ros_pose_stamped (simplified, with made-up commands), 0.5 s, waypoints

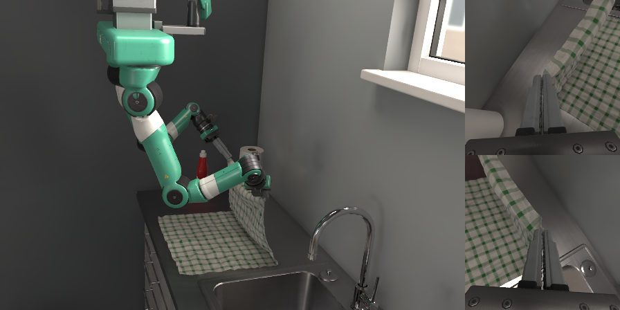R 415 -199 266, 49 55 -67, 82 -55 15, 2. L 421 214 266, 52 -52 -68, -80 -58 -16, 2. Base. Camera -215 -1568 927, 33 89 -33, 94 -33 6
right_pose: {position: {x: 0.4153, y: -0.1989, z: 0.2661}, orientation: {x: -0.793, y: -0.454, z: -0.385, w: 0.129}}
right_gripper: {position: 0.0022}
left_pose: {position: {x: 0.4207, y: 0.2139, z: 0.2662}, orientation: {x: 0.801, y: -0.444, z: 0.386, w: 0.113}}
left_gripper: {position: 0.0018}
base: {forward: 0.0000, left: 0.0000, turn_left: 0.000}

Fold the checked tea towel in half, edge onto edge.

right_pose: {position: {x: 0.4153, y: -0.1989, z: 0.2661}, orientation: {x: -0.793, y: -0.455, z: -0.385, w: 0.129}}
right_gripper: {position: 0.0008}
left_pose: {position: {x: 0.4208, y: 0.2139, z: 0.2663}, orientation: {x: 0.800, y: -0.444, z: 0.386, w: 0.113}}
left_gripper: {position: 0.0041}
base: {forward: -0.0003, left: 0.0000, turn_left: 0.000}
